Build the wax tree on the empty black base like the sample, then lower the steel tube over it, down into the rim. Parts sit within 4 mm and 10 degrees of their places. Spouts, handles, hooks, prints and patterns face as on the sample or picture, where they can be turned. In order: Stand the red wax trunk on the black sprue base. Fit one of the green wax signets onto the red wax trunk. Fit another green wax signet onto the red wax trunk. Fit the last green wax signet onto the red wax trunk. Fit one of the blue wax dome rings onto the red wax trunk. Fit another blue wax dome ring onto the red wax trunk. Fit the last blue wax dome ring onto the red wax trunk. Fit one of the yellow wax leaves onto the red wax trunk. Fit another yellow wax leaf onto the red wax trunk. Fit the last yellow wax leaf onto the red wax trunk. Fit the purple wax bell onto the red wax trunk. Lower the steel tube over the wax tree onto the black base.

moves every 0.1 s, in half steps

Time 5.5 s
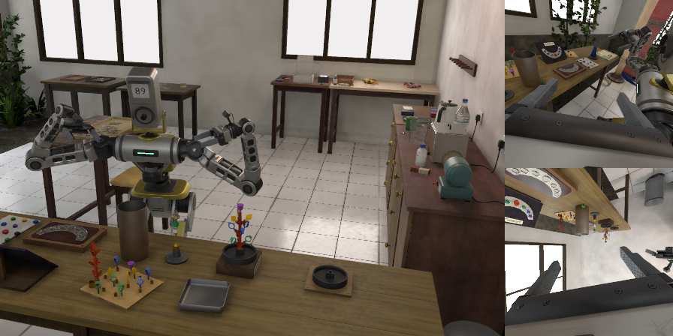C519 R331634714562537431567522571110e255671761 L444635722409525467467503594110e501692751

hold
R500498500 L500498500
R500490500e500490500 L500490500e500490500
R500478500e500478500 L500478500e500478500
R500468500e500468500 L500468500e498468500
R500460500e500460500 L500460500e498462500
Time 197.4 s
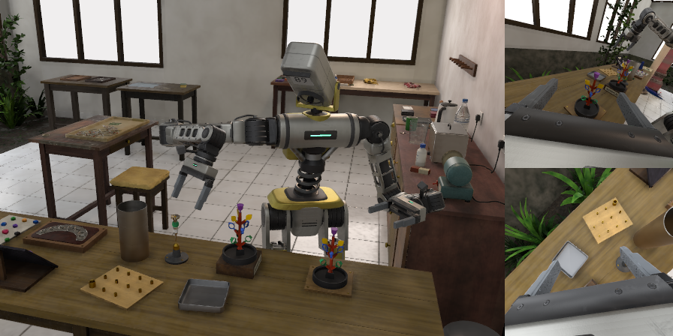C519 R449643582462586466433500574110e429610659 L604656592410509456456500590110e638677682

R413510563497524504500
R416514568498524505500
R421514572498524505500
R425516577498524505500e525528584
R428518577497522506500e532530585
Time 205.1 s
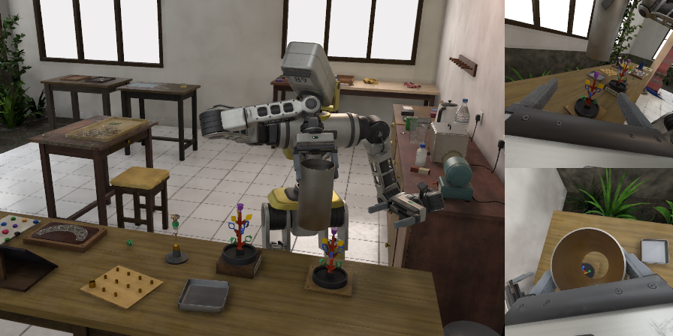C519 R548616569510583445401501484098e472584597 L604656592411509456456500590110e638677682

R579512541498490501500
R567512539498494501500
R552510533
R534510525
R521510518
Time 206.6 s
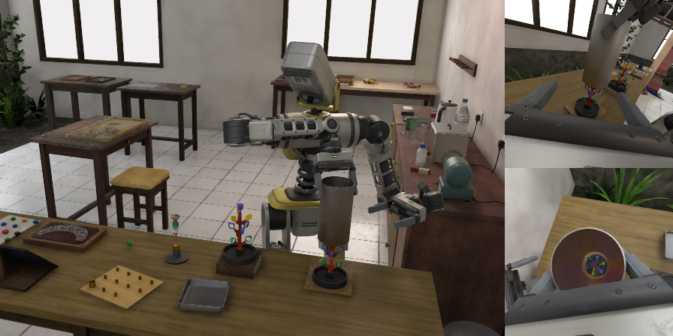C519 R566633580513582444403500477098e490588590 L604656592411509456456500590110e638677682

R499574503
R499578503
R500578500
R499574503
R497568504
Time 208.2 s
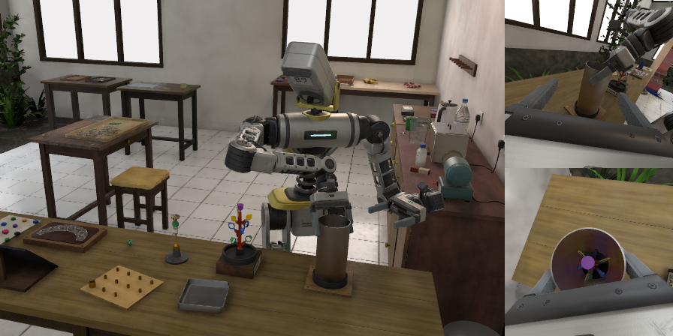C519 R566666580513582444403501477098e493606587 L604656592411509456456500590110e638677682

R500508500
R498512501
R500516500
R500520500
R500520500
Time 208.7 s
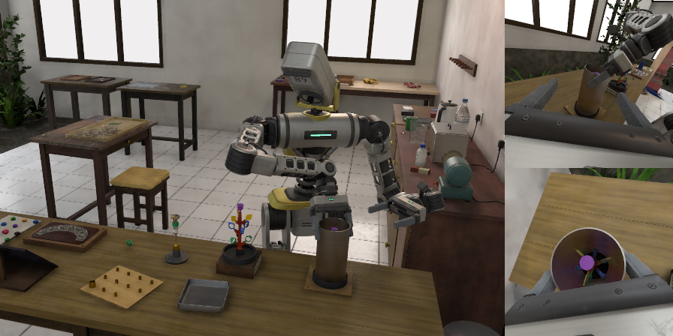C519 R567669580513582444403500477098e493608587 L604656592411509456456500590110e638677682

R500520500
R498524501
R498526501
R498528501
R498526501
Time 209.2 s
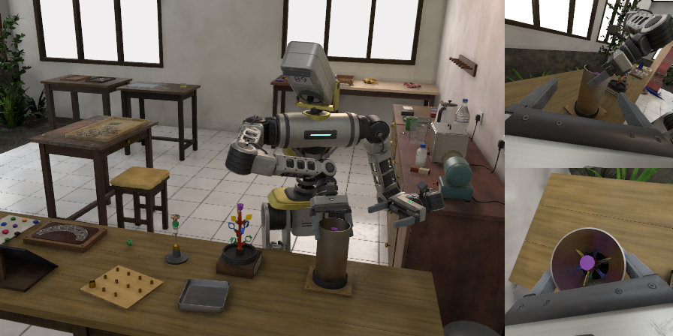C519 R567669580513581443403500478098e493608587 L604656592411509456456500590110e638677682

R500520500
R498514501
R500506500
R500502500
R500500500
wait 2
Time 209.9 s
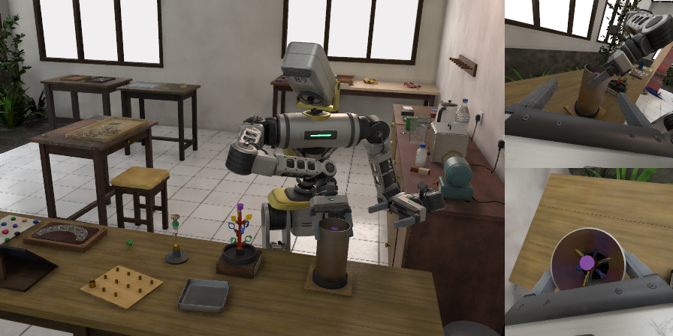C519 R567669580513581443402500478098e493608587 L604656592411509456456500590110e638677682

R500502500503500501512
hold
hold
hold
hold
hold
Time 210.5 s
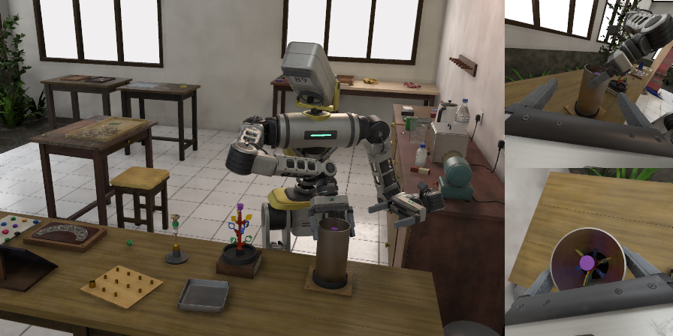C519 R567669580513582444403500478110e493608587 L604656592411509456456500590110e638677682

R498494505
R497486511
R495474516
R494466523
R494454531
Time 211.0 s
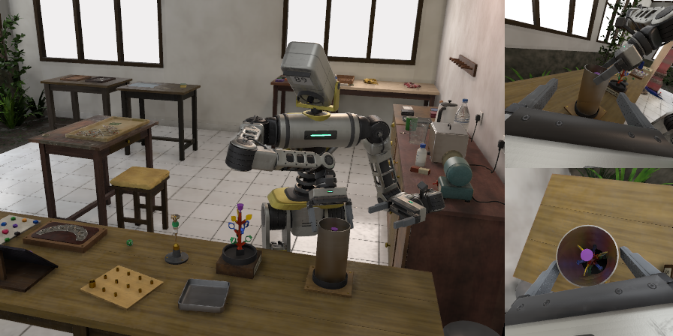C519 R565663585513582444403500478110e493605587 L604656592411509456456500590110e638677682

R493444538
R491442539
R490446537
R493452533
R495462528
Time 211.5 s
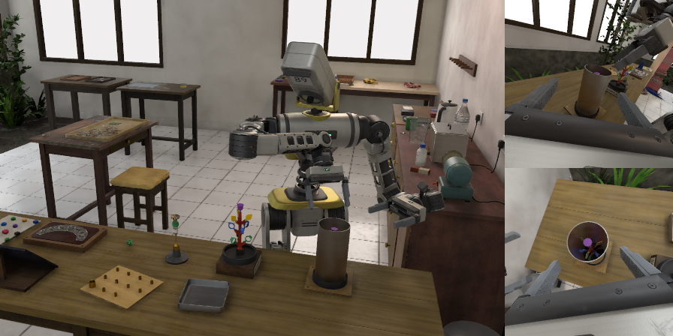C519 R563649594513582444403500478110e494597587 L604656592411509456456500590110e638677682

R496474518
R498486508
R497494504
hold
hold
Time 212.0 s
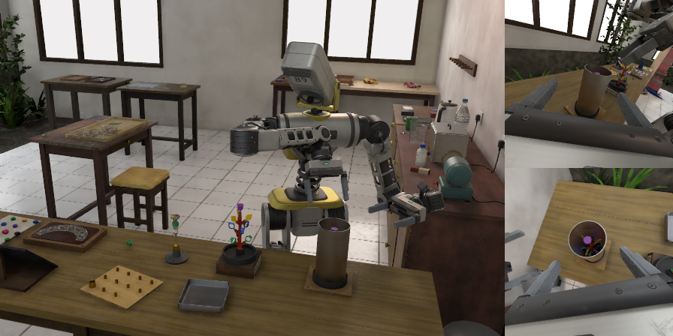C519 R562645596513582444403500478110e495594588 L604656592411509456456500590110e638677682

hold
hold
hold
hold
hold
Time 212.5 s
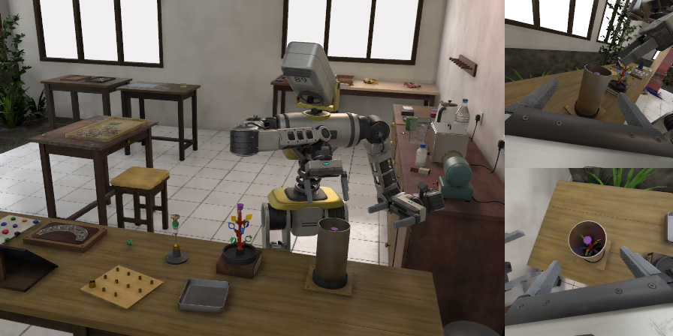C519 R562645596513582444403500478110e495594588 L604656592411509456456500590110e638677682

hold
hold
hold
hold
hold
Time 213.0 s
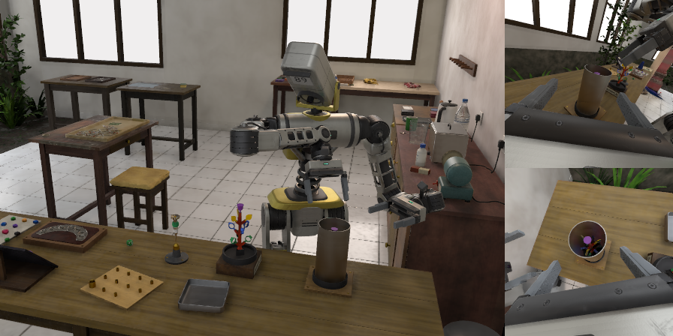C519 R562645596513582444403500478110e495594588 L604656592411509456456500590110e638677682

done
